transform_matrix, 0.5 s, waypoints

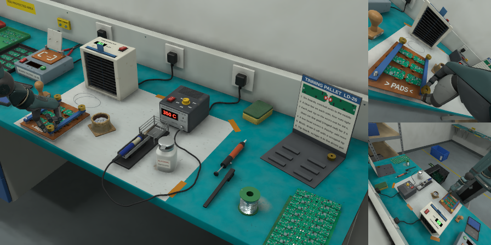R 508 8 49, 0 0 -100, 100 -1 0, 10, tips 13 29 124, 16 63 125, 7 45 70. Base. Camera 172 -1169 917, 47 65 -60, 81 -59 0
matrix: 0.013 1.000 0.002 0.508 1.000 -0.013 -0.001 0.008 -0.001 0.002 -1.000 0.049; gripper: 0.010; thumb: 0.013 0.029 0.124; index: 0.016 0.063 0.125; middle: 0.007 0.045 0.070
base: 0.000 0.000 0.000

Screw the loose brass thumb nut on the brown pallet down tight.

matrix: 0.015 1.000 0.002 0.508 1.000 -0.015 -0.002 0.008 -0.002 0.002 -1.000 0.049; gripper: 0.016; thumb: 0.010 0.025 0.124; index: 0.021 0.068 0.126
